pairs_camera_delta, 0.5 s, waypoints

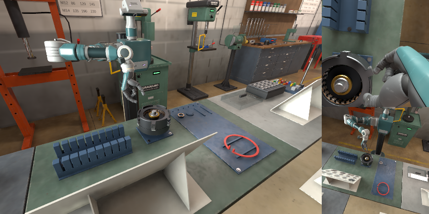R -112 -50 803, 69 70 19, -72 66 21, 26, tips 15 18 124, 16 75 125, 6 44 74, -10 41 66, -21 40 59. Base. Camera 524, 2 -87 -49

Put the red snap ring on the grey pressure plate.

position x=+51 y=+3 z=-28 rotation rx=-5.2 ry=-32.3 rz=+7.0 thumb thumb_x=+0 thumb_y=+0 thumb_z=+0 index index_x=+0 index_y=+0 index_z=+0 middle middle_x=+0 middle_y=+0 middle_z=+0 ring ring_x=+0 ring_y=+0 ring_z=+0 little little_x=+0 little_y=+0 little_z=+0 | base forward=+0 left=+0 turn_left=+0.0
